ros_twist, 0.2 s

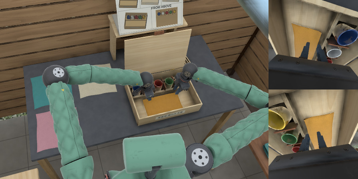R 580 -449 94, 1 20 -98, -100 5 0, 26. L 590 -260 93, -1 -21 -98, 100 -5 0, 26. Base. Camera -148 207 1450, 50 -24 -83, -34 -94 7

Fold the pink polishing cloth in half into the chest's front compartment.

right_twist: {linear: {x: -0.044, y: 0.019, z: 0.124}, angular: {x: 0.00, y: 0.00, z: 0.00}}
right_gripper: {position: 0.026}
left_twist: {linear: {x: -0.044, y: 0.017, z: 0.121}, angular: {x: 0.00, y: 0.00, z: 0.00}}
left_gripper: {position: 0.026}
cmd_vel: {linear: {x: 0.000, y: 0.000}, angular: {z: 0.00}}
